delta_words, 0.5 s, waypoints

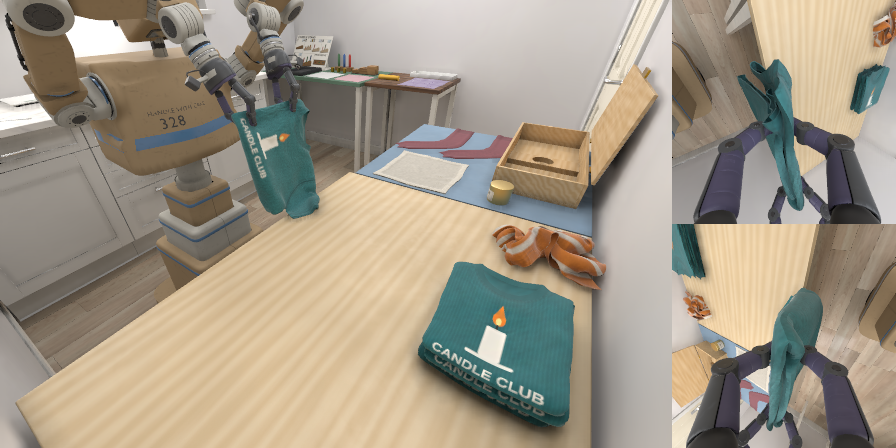R -214 224 755, 48 87 -11, -77 48 42, 3, tips 0 -12 144, 0 7 143. L -129 224 881, 27 87 -42, 66 -48 -57, 3, tips 0 9 143, 0 -10 144. Base. Camera 468, -1 57 82, 100 1 0

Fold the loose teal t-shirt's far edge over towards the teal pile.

R left 43 down 40 away 36 tipaway 5 tipleft 7 close 3t500522488i500470481 L left 42 down 40 away 36 tipaway 5 tipleft 8 close 3t500480489i500532480 B500500500
